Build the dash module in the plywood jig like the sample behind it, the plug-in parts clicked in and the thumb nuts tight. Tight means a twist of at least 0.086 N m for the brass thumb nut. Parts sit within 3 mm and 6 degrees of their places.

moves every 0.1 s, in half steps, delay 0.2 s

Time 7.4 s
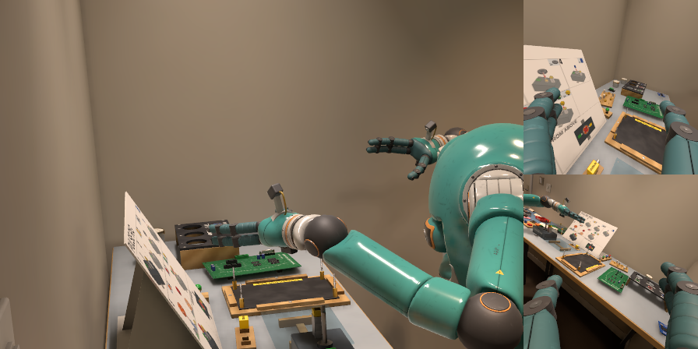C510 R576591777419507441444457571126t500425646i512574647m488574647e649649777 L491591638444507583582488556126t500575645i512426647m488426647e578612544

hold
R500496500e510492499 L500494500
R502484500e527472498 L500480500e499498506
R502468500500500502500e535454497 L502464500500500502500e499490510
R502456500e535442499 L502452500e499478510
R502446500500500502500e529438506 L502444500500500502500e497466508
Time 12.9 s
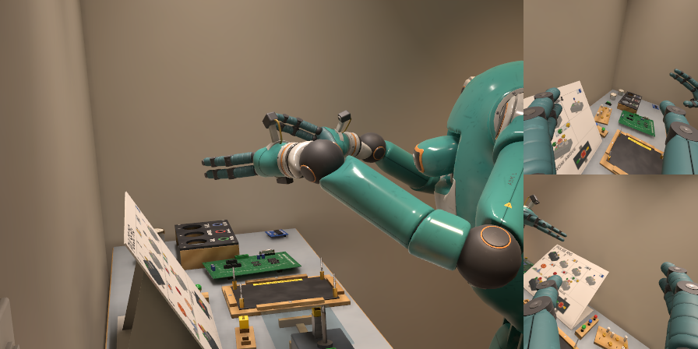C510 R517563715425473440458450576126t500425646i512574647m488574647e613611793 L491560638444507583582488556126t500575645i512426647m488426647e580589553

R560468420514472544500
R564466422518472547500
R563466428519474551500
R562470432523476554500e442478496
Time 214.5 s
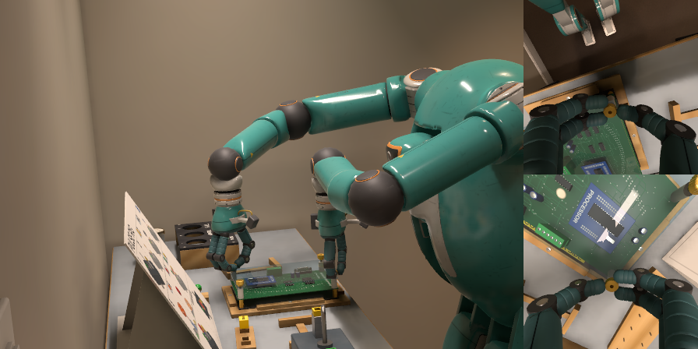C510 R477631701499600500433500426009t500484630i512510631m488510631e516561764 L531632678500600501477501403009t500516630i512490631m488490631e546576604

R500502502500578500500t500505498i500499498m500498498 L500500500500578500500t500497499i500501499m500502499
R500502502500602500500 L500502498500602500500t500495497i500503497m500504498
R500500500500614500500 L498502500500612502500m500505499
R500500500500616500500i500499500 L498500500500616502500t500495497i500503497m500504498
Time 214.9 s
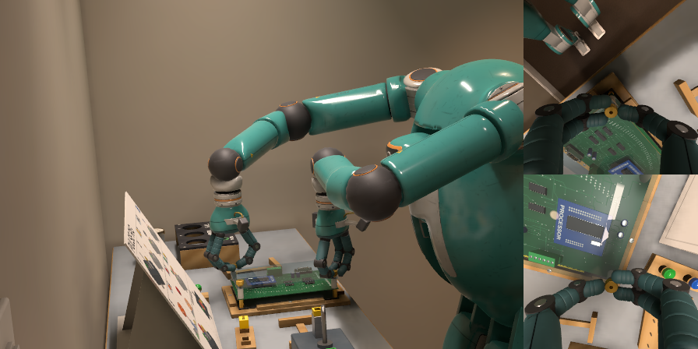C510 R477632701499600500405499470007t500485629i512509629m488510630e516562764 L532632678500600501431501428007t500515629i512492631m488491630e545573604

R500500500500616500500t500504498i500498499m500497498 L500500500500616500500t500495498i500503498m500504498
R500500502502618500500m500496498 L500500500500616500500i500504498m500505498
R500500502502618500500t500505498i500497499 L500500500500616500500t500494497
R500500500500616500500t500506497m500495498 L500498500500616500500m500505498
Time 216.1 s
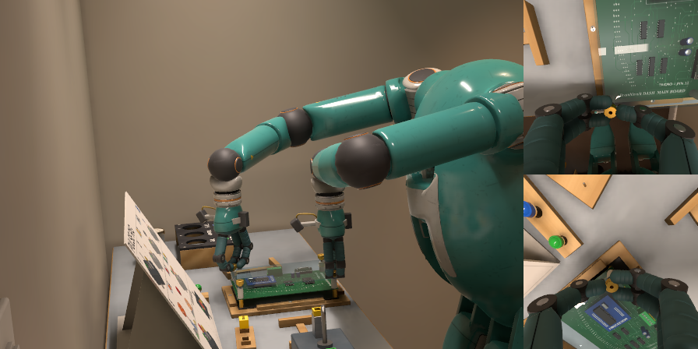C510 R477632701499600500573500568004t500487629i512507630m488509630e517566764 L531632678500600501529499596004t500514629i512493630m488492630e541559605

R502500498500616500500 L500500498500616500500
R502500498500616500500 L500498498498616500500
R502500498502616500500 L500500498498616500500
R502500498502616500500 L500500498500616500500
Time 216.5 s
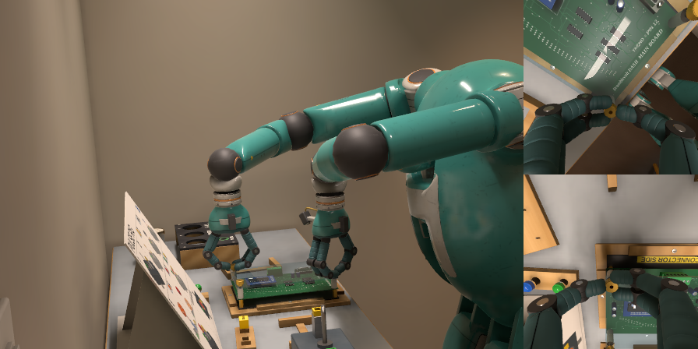C510 R477632701499600500600501500004t500487629i512507630m488509630e517568764 L531632678500600501586500551004t500514629i512493630m488493630e541556606

R502500498500618500500 L500500498500616500500
R502500498500618500500 L498500498500616500500
R502500498500616500500 L498500500500616500500
R501500496500616500500 L498498498500616500500
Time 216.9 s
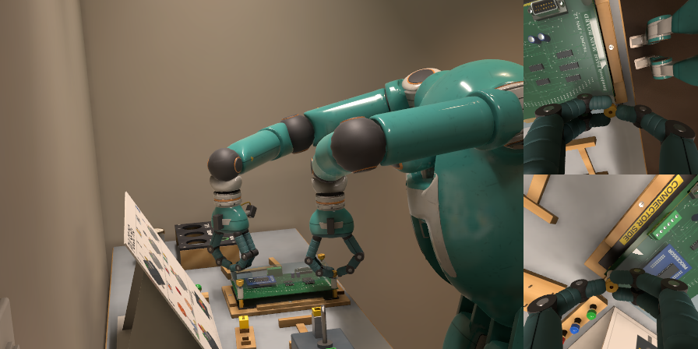C510 R477632701499600501557501418004t500487629i512507630m488509630e518570764 L532632678500600501591500458004t500514629i512493630m488493630e540553607

R501500496500616500500 L498498498500616500500
R500500498500610500500 L498500500500608500500e497482506
R500500498500570500500 L498500500500568500500
R500500498 L498500500500526502500
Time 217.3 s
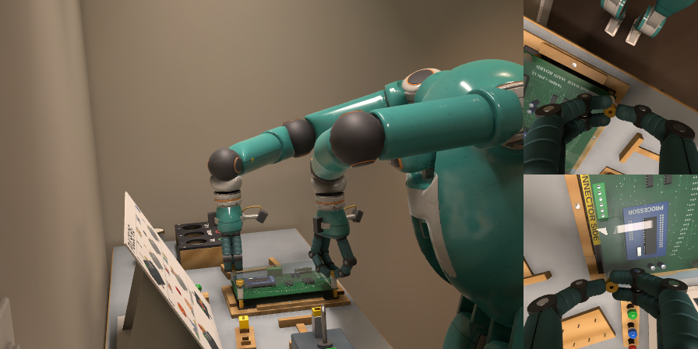C510 R477632701499600500480500402004t500487629i512507630m488509630e518572764 L532632678500600501534501406004t500514629i512493631m488493630e540550607

R500500498500504500500t500507496i500497499
Lt500493496i500504498m500506496
hold
Rt500505497i500498499m500496498 L498498500t500495497i500503499m500505497
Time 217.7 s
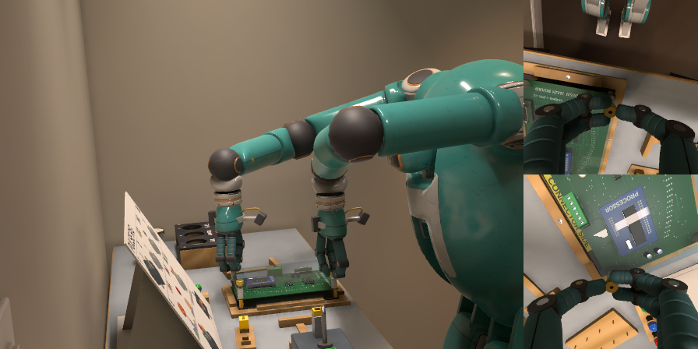C510 R477632701499600500475500403004t500487629i512507630m488509630e518573764 L532632678500600501529501404004t500514629i512493631m488493630e540549608

R500498498500496500500t500502499i500499499m500499499 L498496500500496500500t500498499i500501499m500502499
R500496498500492500500t500499500i500501500m500501500 L498496500500492500500t500501500i500499500m500499500
R500496498500484500500t500498500i500502500m500502500 L498496500500482500500t500502500i500498500m500498500
R500498498500468500500t500497500i500504500m500503500 L500496500500468500500t500503500i500497500m500497500
R500498500500436500500t500496499i500505499m500504499 L500498500502434500500t500504499i500496499m500496499
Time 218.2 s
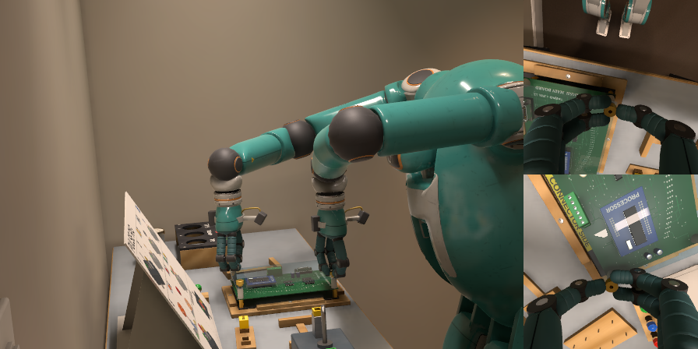C510 R477631701499600500479500402007t500485630i512508630m488510631e518572764 L531632678500600501533501406007t500515630i512492631m488491630e540549608

R500500500500404500500t500495500i500508500m500507500 L500500500502404500500t500506500i500490499m500492500
R498500500500390500500t500496499m500505500 L500502498500390498500t500503500
R498500500500388500500t500499500 L500500500500388498500t500500501i500494500m500495501
R500500502500388500500t500501500 L500500500500386500500t500498500i500499500
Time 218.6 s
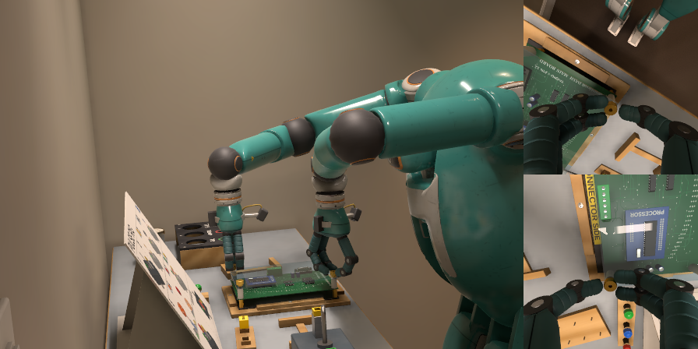C510 R477631701499600500542500409019t500480629i512515630m488516631e518570764 L531632678500600501583501444020t500521629i512484631m488484630e540551607

R500500502500386500500t500502500 L502500500500386500500e502508498
R500500500498386500500 L502500502502386500500
R500500500498386500500t500501500 L500500502502388500500
R500502500500386500500 L500502500500388500500
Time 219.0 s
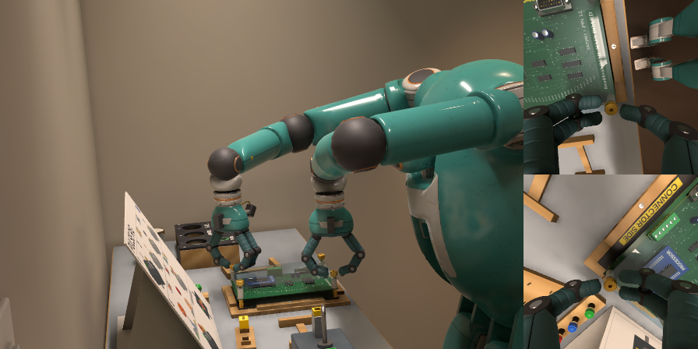C510 R477631701499600501592501460019t500481629i512517630m488517631e517568764 L531632678500600501599500514020t500519630i512482630m488483631e541554606

R500498500500388500500 L500500500500386500500
R500498500498388500500 L500500500500386500500
R500500500498386500500 L500500500500386500500e503510496
R500500500500386500500 L500500500500386500500
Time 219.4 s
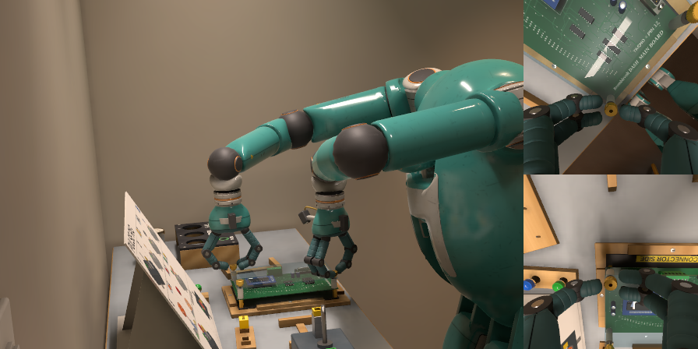C510 R477631701500600501586500550019t500481629i512517630m488517631e517566764 L531632678500600501547499588019t500519629i512483630m488483631e541558605

R500500500500386500500 L500500500500388500500
R500500500498388500500 L500500500502388500500
R500500500498388500500 L500500500502386500500
R500500500500386500500 L500500500500386498500
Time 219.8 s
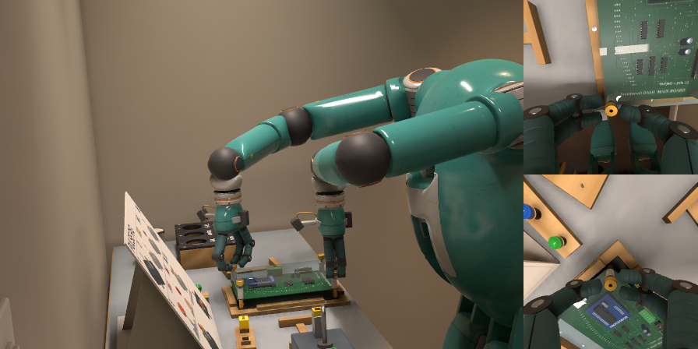C510 R477631701499600500520500598019t500481629i512517630m488517631e516564764 L531632678500600501467499594019t500519629i512483630m488483631e542561605

R500500500500386500500 L500500500500388500500e502514500
R500500500498386500500 L500500500500386500500
R500500500498386500500 L500500500500386500500
R500500500500388500500 L500500500500388500500
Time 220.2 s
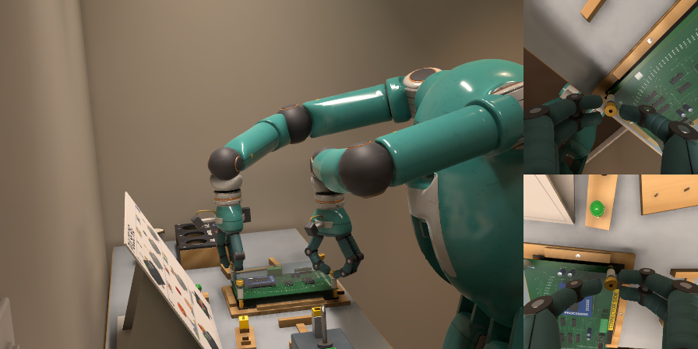C510 R477631701499600500441499581019t500481629i512517630m488517631e516563764 L531632678500600501408499538019t500519629i512483630m488483631e543565604

R500500500500388500500 L500500500500388500500
R500500500498386500500 L500500500500386498500e504518501
R498498500498386500500 L500500500502386498500
R500500500500388500500 L500500500500386500500
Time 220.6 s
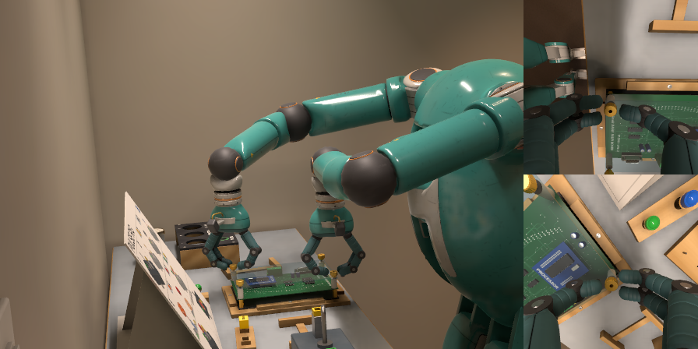C510 R477631701499600500402499521019t500481629i512517630m488517631e516562764 L531632678500600501406500467019t500519629i512483630m488483631e544569604

R500500500500394500500 L502500500500394500500
R500500500500432500500 L500500500500434500500
L500500500500476500500
R500500500500496500500
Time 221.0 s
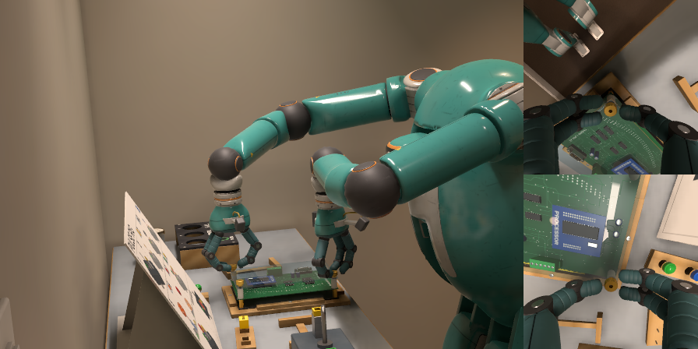C510 R477631701499600500416499446019t500481629i512517630m488517631e516561764 L531632678500600501456501410019t500519629i512483630m488483631e545574604

L500500500500500500500
hold
Rt500504500i500496500m500496500 Lt500496500i500504500m500504500
R500502500500502500500t500505500i500495500m500495500 L500502502500502500500t500495500i500505500m500505500
R500502502500504500500m500495500 L500502502500504500500t500495500i500505500m500505500
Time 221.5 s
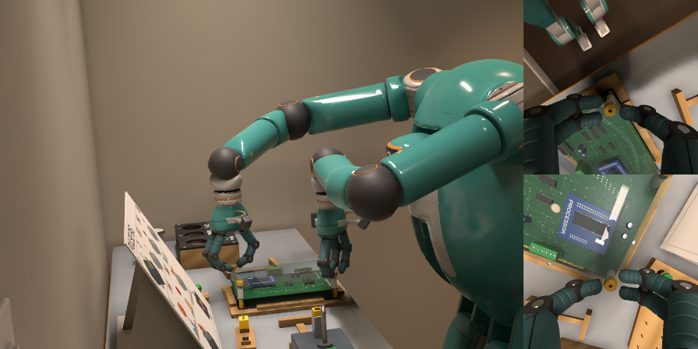C510 R477631701499600500418499442018t500482629i512517630m488517631e516561764 L531632678500600501460501408018t500518629i512483630m488483631e545574604

R500502502500506500500t500499500i500495500m500495500 L502502502500506500500t500501500i500505500m500505500
R500502500500506500500i500495500m500495500 L502500500500506500500i500505500m500505500
R500502500500506500500i500495500m500495500 L500500500500506500500i500505500m500505500
R500500500500510500500i500495500m500499500 L500500500498508500500i500505500m500502500
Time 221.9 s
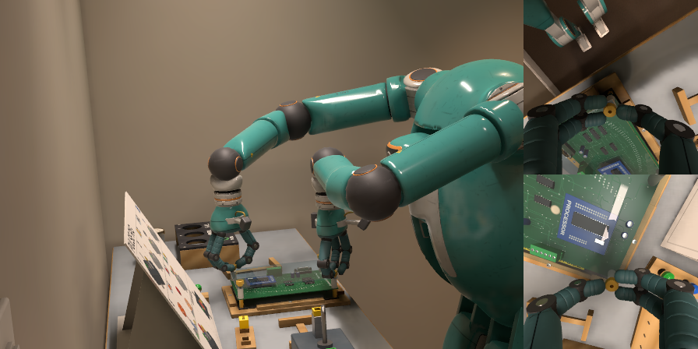C510 R477632701499600500416499446010t500484629i512510630m488510631e516561764 L532632678500600501456501410010t500517630i512490631m488489631e545574604

R500500500500526500500t500503499i500499499m500499499 L500502500498524500500i500502500m500500499
R500502500500546500500t500507497i500497497m500496497 L500502500500548500500t500495498i500502498m500503498
R500502500500576500500t500510495i500495496m500493496 L498502500500580500500t500491495i500505496m500506496
R500502500500602500500t500507497i500496498m500494497 L498502500500604500500t500488494i500507495m500509496
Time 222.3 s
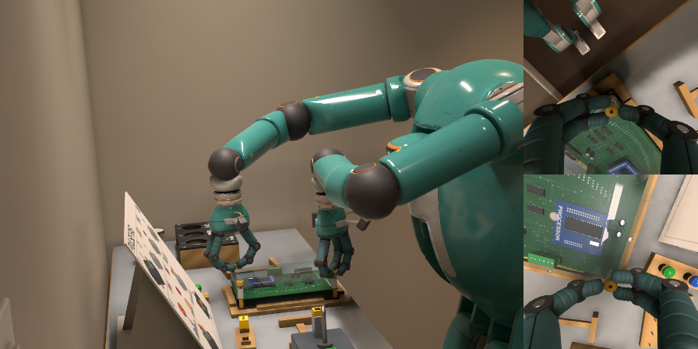C510 R477632701499600500407499462007t500485629i512508630m488509630e516561764 L532632678500600501440501420009t500517629i512492631m488491630e545573605

R500500500500614500500t500507497i500495498m500493497 L500502500500616500500t500491496m500507497
R500500500500616500500t500508496i500495498m500493497 L500500500500618500500t500491496
R500500500502616500500t500509495i500494497m500492496 L502500500500618500500m500506497
R500500500502614500500i500493497m500492496 L502500500500618500500t500490495i500508497m500508497e492472501
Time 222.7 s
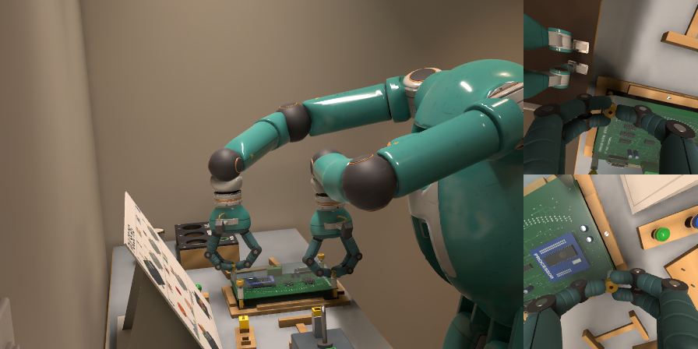C510 R477632701499600500413499549004t500487629i512507629m488508630e516562764 L531633678500600501400500499004t500514629i512493629m488493630e543568605

R500500502500616500500t500510495i500492497m500491496 L502500500500620500500
R500500502500616500500 L500500500500620500500
R500500502500616500500 L500500498500620500500
R500502500500616500500 L500500498500620500500
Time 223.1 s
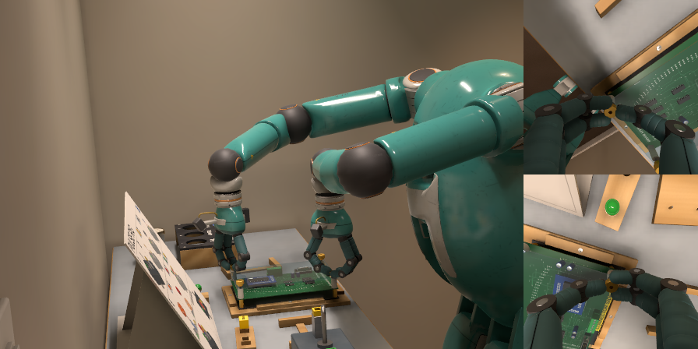C510 R477632701499600500479499598003t500487629i512506630m488507630e516564764 L531632678500600501435499576003t500514629i512494630m488493630e542563605

R500502500500616500500e504514501 L500500500500618500500
R500502500502616500500 L500502500500618500500
R500502500502616500500 L500500500500620502500
R502502500500616500500 L500500500500620502500
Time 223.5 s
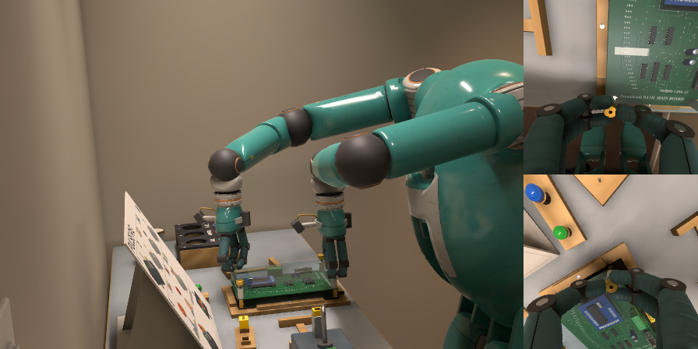C510 R477632701499600501560500580003t500487629i512506630m488507630e517566764 L531632678500600501517499599003t500513629i512494630m488493630e541559605

R502500500500616500500 L500502500500618500500
R502500500500614500500 L500500500500618500500
R502502500500614500500 L500500498500620500500
R502502500500616500500 L500500500500620500500
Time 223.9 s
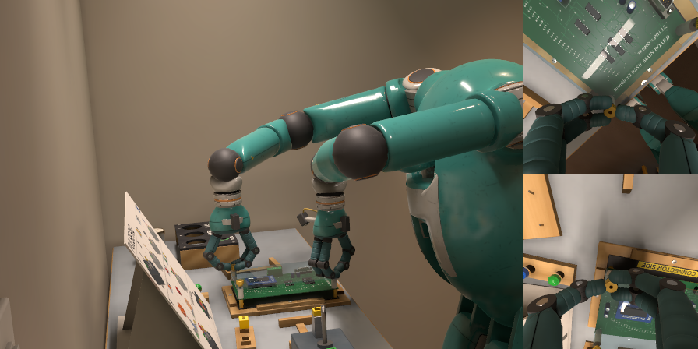C510 R477632701499600501598501518003t500487629i512506630m488507630e517567764 L532632678500600501581500559003t500513629i512494630m488493630e541556606

R500500498500616500500 L498500500500618500500e495480505
R500500498500616500500 L498500500500618500500t500491495i500507496m500507496
R500502498500616500500 L498500500500620500500t500492496i500506497m500506497
R500502498500616500500 L498500500500620500500t500491495i500506496
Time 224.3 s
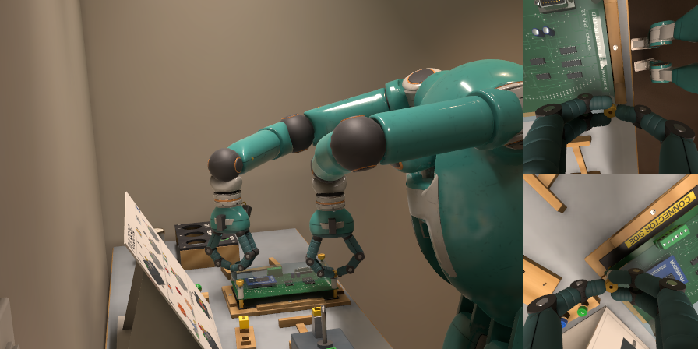C510 R477632701499600500578501438003t500487629i512506630m488507630e517570764 L532632678500600501597500476003t500514629i512494630m488493630e540552607

R500500498500616500500e507518497 L500500500500620500500t500490494i500507496m500507496
R500500498500608500500 L500500500500612500500
R500502498500570500500 L500500500498570500500t500491495m500506497
R500502500t500511493i500497498m500490494 L500502500500526500500t500493496i500506497m500505498
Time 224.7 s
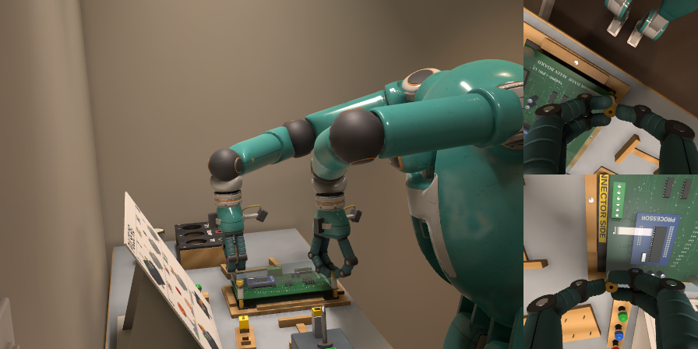C510 R477632701499600500501500400002t500487629i512503629m488509631e519573764 L532632678500600501539501408003t500513629i512493630m488493630e540549608

Rt500510494i500497497m500490495 Lt500492495m500505497
Lt500491495i500507496m500506497
L500500500t500493496i500506497m500505497
R500498500t500506496i500501499m500495497 L500498500500498500500t500498499i500502499m500502499
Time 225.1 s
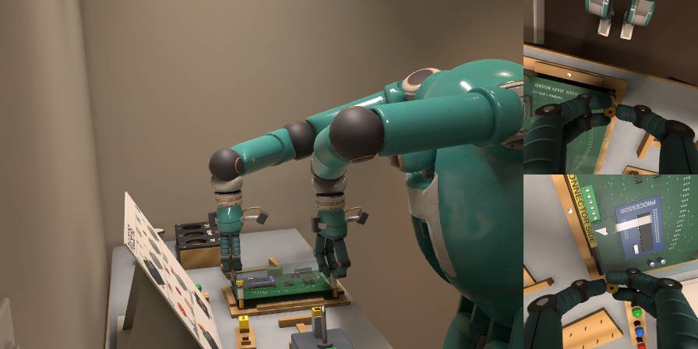C510 R477632701499600500496500400001t500487629i512503628m488509630e519573764 L532632678500600501535501406004t500514629i512493630m488493630e540549608

R500494500502494500500t500499499i500509501m500503499 L500496500500494500500t500501500i500499500m500499500
R498494500500484500500t500495501i500514502m500508500 L500496500500484500500t500502500i500498500m500498500
R498496498500468500500t500494501i500514502m500507500 L500496500500468500500t500503500i500497500m500497500
R500498500500438500500t500494501i500512502m500507500 L500498500500438500500t500504499i500496499m500496499
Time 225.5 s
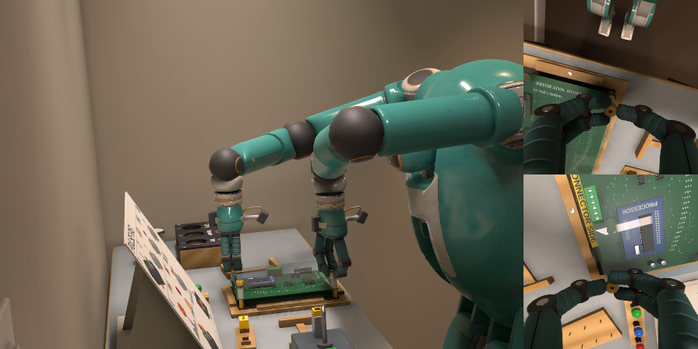C510 R477631701499600500504500400011t500485629i512512630m488514630e518573764 L532632678500600501543501410008t500516630i512491631m488491631e540549607

R500502500500408500500t500497500i500505501m500503500 L500498500500408500500t500506500i500490499m500491499
R500502500500394500500t500499500i500501500 L500502500500394500500t500503500e500506500
R500500500500398500500t500501500 L500502500500398500500t500500501i500494500m500494500
R500500500500434500500 L500500500500434500500t500498500i500498500m500498500
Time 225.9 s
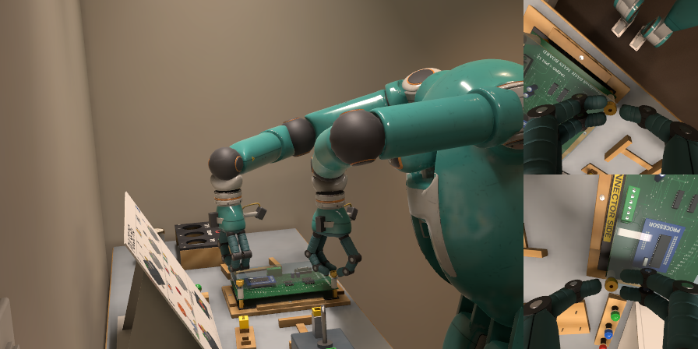C510 R477631701499600500558501418021t500481629i512519631m488518631e518571764 L532632678500600501585501447020t500520629i512484630m488484630e540551607

Ri500499500
L500500500
hold
Rt500504500i500496500m500496500 Lt500495500i500504500m500504500
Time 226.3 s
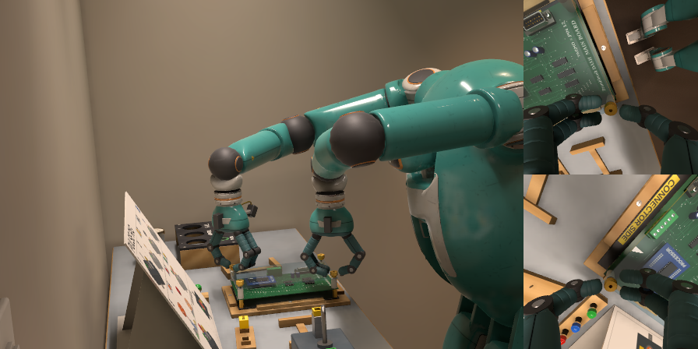C510 R477631701499600500579501438019t500482630i512518631m488518631e518570764 L531632678500600501596500474020t500518629i512482630m488482630e540551607

Rt500505500i500495500m500495500 L500502500500502498500m500505500
R498502500500504500500i500495500m500495500 L500504502500504498500t500495500i500505500
R498502500500506500500t500499500i500495500m500495500 L500502502500506500500t500501500i500505500m500505500
R500502498500506500500i500495500m500495500 L498500500500506500500t500502500i500505500m500505500
R500500498500506500500i500495500m500495500 L498500500500504500500i500505500m500505500
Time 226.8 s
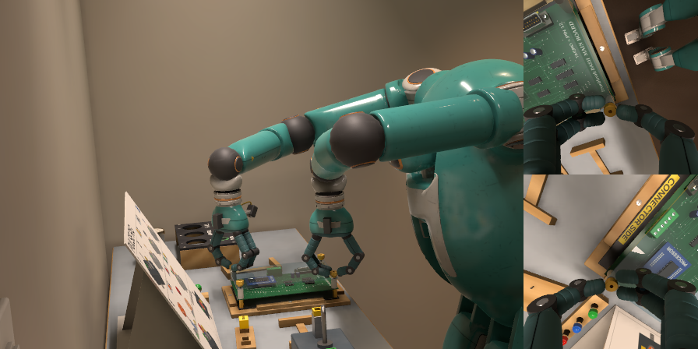C510 R477631701499600500577501436011t500485630i512512631m488512631e518570764 L532632678500600501596500470011t500515630i512487630m488488630e540552607

R500500500500506500500i500495500m500495500 L500502500500504500500i500505500m500505500
R500500500500506500500i500499500m500495500 L500502500500506500500i500505500m500505500
R500500502500506500500t500503499i500498499m500499499 L500500500500508500500i500505500m500499500
R500502502500514500500t500508497i500495497m500496497 L502502500500516500500t500494497i500503498m500503498
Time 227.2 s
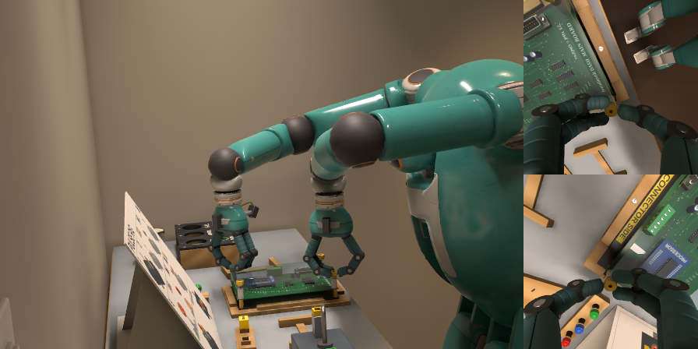C510 R477631701499600500574501433009t500483630i512509631m488508631e518570764 L531632678500600501595500468009t500517630i512492631m488492631e540551607

R498502502502526500500t500509495i500494496m500495496 L502502500500526500500t500489494i500506495m500507495
R500502500500536500500t500509495i500493496m500493496 L500502500500536500500t500485491i500509493m500511493
R500502500500544500500i500493496m500492495 L500502500500544500500t500489494i500508495m500509495
R500502500500548500500 L500502500500546500500t500489495i500508496m500509496
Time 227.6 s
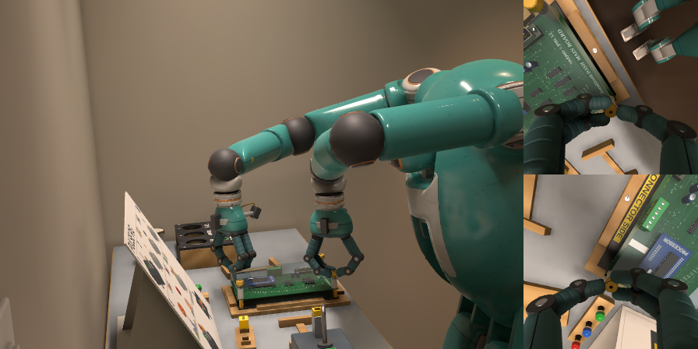C510 R477632701499600500558501419005t500486629i512507630m488508630e518571764 L532633678501600501585500447003t500513628i512494629m488493629e540551607

R500500500500548500500 L498500502500548500500
R500500500500548500500t500509496i500493497m500492497 L500500502500548500500t500489494i500509496m500509496
R500500500500548500500 L500500502500548500500t500488493i500510495m500509495
R500500500500548500500t500511494m500490495 L500502500500548500500
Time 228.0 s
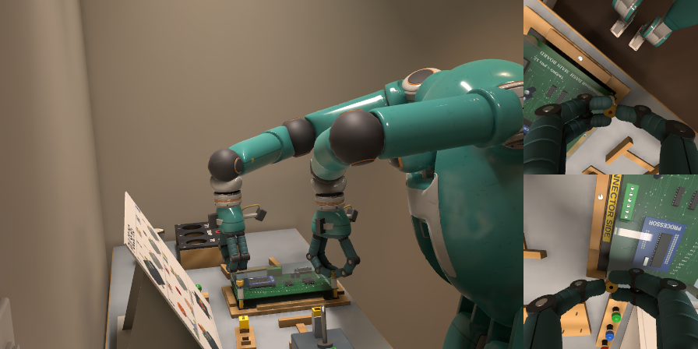C510 R477632701499600501526501403003t500486629i512505629m488508630e518572764 L532633678500600501562500421003t500513629i512493630m488494629e540550608

R500500500500544500500t500512493i500493497m500488494 L500502500500544500500
R498502500500528500500t500513492i500494496m500487492 L500500500500528500500
Rt500514492i500494496m500486492
Ri500495497
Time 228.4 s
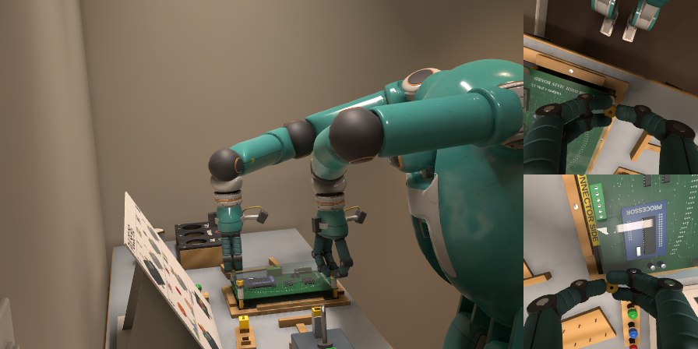C510 R477632701499600500501500400001t500487629i512503629m488508630e518573764 L532633678500600501540501409003t500513629i512494630m488494629e540550608

Ri500493495m500487493
R498500498t500513492 Lt500490495i500507496m500507497
R498496498500498500500t500509495i500498498m500492496 L500498500t500497498i500503499m500502499
R498494498500494500500t500500499i500508501m500502499 L500496500500496500500t500501500i500499500m500499500
R498494498500482500500t500494501i500514502m500508500 L500496500500484500500t500502500i500498500m500498500
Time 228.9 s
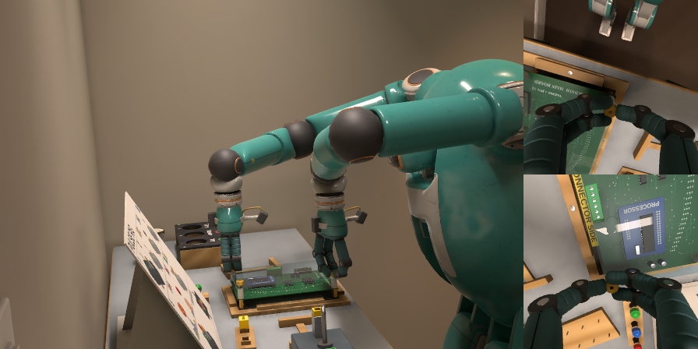C510 R477632701499600500501500400002t500487629i512503629m488509631e518573764 L532632678500600501540501408004t500514629i512493630m488493630e540549608

R498496498500466500500t500494501i500515502m500508500 L500498500500468500500t500503499i500497499m500497499
R498496498500436500500t500494501i500513501m500508500 L500498500500436500500t500504499i500496499m500497499
R500500500500408498500t500497500i500506500m500504500 L498498500500408500500t500506500i500490499m500491499e500502498
R500500502500394500500t500499500i500501500m500501500 L498498500500394500500t500502501i500489500m500490499
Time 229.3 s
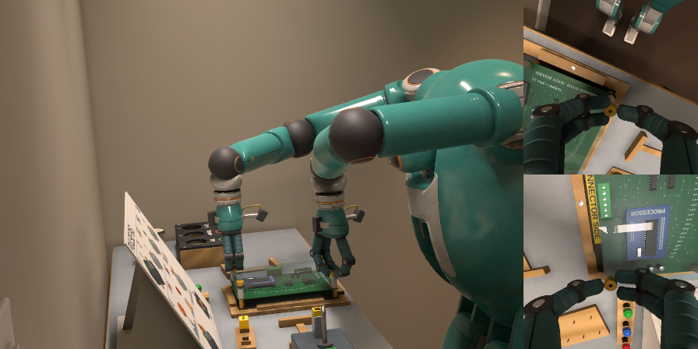C510 R477631701499600500527501404018t500482630i512517631m488517631e518571763 L532632678501600501563500422010t500517628i512490630m488490630e540550608

R500500502500398500500 L500500500500398500500t500500501i500493501m500492500
R500500500500434500500t500501500 L500500500500434500500i500498501m500497501
L500500500m500500501
R500502500500496500500 L500500500500496500500
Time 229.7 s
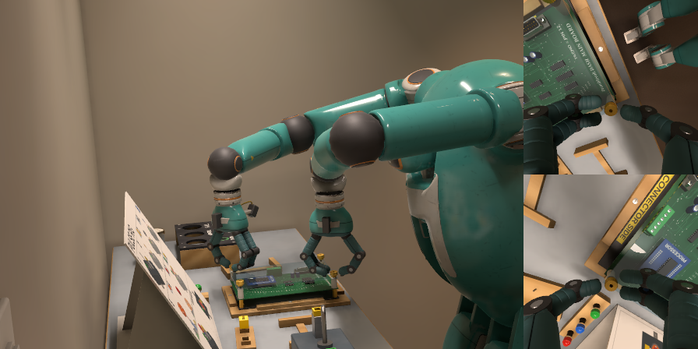C510 R477631701499600501581501441020t500481630i512518631m488518631e517569764 L531632678500600501597500477021t500519629i512481630m488481630e540551607

Lm500501500
hold
Rt500504500i500496500m500496500 Lt500496500i500504500m500504500
R502500500500502500500t500505500i500495500m500495500 L502502500500502500500t500495500i500505500m500505500
R500502500500504500500i500495500m500495500 L502504500500504500500i500505500m500505500
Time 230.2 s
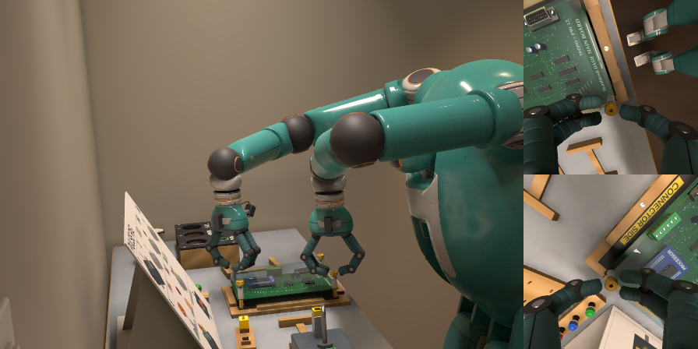C510 R477631701499600500582501442018t500482630i512517631m488517631e517569764 L531632678500600501598500479019t500518629i512483631m488483630e540552607

R500502500500506500500t500499500i500495500m500495500 L500504500500506500500t500501500i500505500m500505500
R500502498500506500500i500495500m500495500 L500502500500506500500i500505500m500505500
R502500500500506500500i500495500m500495500 L500500500500506500500i500505500m500505500
R500500500i500495500m500495500 L500500500500506500500i500505500m500505500
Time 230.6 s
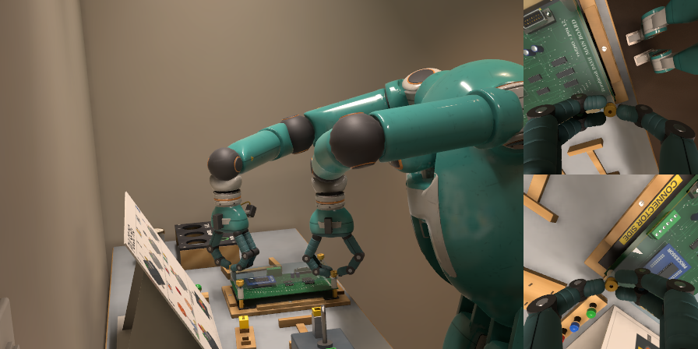C510 R477631701499600500579501439011t500484630i512511631m488511631e517570764 L532632678500600501597500475011t500516629i512489631m488489631e540552607

R500500500500504500500i500495500m500499500 L500500500500506500500i500505500m500500499
R500500500500508500500t500503499i500499499m500498499 L500500500500506500500t500496499i500502499m500502499
R500500502500516500500t500508496i500496497m500495497 L502502500500514500500t500491496i500505496m500506496
R498502502500526500500t500511494i500494495m500492495 L502502500500526500500t500486492i500509493m500510494
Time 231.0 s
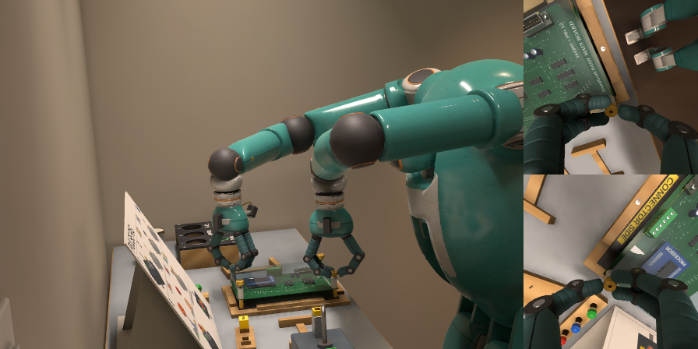C510 R477631701499600500576501435008t500483630i512508631m488509631e518570764 L531632678500600501595500470008t500516629i512492631m488491630e540552607

R500502500500536500500i500493495 L500502500500536500500t500491495i500507495m500508496
R500502500500544500500t500509495i500492496m500491495 L500502500500544500500t500491495i500508496m500508496
R500502500500548500500 L500500500500548500500t500492496i500507497
R500500500500548500500t500509495 L500500500500548500500t500491496
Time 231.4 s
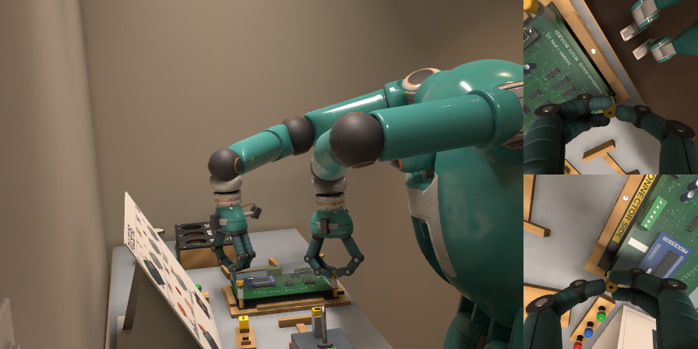C510 R477632701499600500555501416004t500486628i512505629m488508630e518571764 L532633678500600501583500444003t500513628i512493629m488493629e540551607

R500500500500548500500t500510495m500490495 L500500500500548500500t500491495i500508496
R500502500500548500500t500511494i500493496 L500500502500548500500t500489494i500509495m500508496
R500500500500548500500t500511494m500490495 L500500502500548500500t500488493i500511494m500508496
R500500500500544500500t500512493i500492495m500489494 L500500502500544500500
